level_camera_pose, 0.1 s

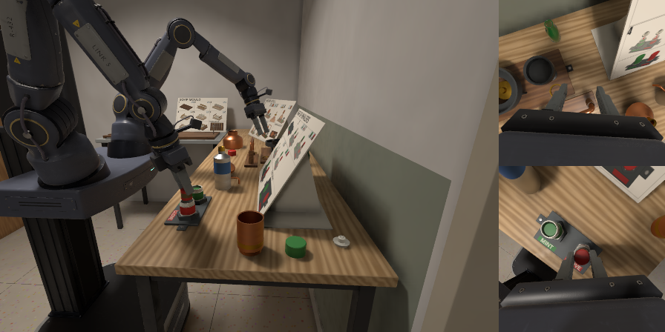R -167 246 588, 24 95 19, 63 0 -78, 28. L 61 179 1067, 36 91 -20, -48 0 -88, 53. Base. Camera 337, 0 30 95, 100 0 0
R458561397524595519563500422028 L515545517536591480452500412053 B500500500

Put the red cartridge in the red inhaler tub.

R458563397524595519563500422000
